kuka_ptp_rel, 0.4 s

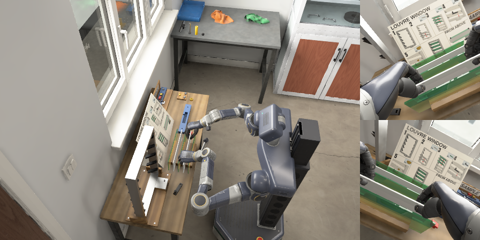R joints 68 64 -77 119 49 -68 47, 498 -197 95, 19 26 -95, 98 0 20, 1, tips 15 39 124, 21 54 125, 4 54 125, -13 54 122, -28 54 110. L joints 23 87 -91 109 39 -75 96, 498 -26 95, 18 -26 -95, -98 0 -19, 0, tips 15 -39 124, 21 -54 125, 4 -54 125, -13 -53 122, -28 -55 110. Torso joints 358. Base. Camera 309 996 1617, 14 -65 -74, -98 -20 -1

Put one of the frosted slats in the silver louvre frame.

R: PTP_REL {A1 -0.72, A2 1.38, A3 1.80, A4 0.23, A5 1.55, A6 -1.32, A7 0.45}
R: GRIP(0.0)
R: SET_thumb({thumb_x 3.2, thumb_y 17.8, thumb_z -14.6})
R: SET_index({index_x -0.2, index_y -9.3, index_z -5.9})
R: SET_middle({middle_x 1.0, middle_y -5.2, middle_z -3.4})
R: SET_ring({ring_x 0.4, ring_y -2.6, ring_z -1.4})
R: SET_little({little_x 0.9, little_y -2.3, little_z -0.5})
L: PTP_REL {A1 0.12, A2 0.98, A3 1.57, A4 0.23, A5 1.62, A6 -0.82, A7 -0.84}
L: GRIP(0.6)
L: SET_thumb({thumb_x 2.4, thumb_y -11.5, thumb_z -9.7})
L: SET_index({index_x -0.5, index_y 6.5, index_z -4.0})
L: SET_middle({middle_x 0.5, middle_y 5.1, middle_z -2.3})
L: SET_ring({ring_x -0.1, ring_y 2.0, ring_z -0.3})
L: SET_little({little_x 0.5, little_y 2.3, little_z -0.5})
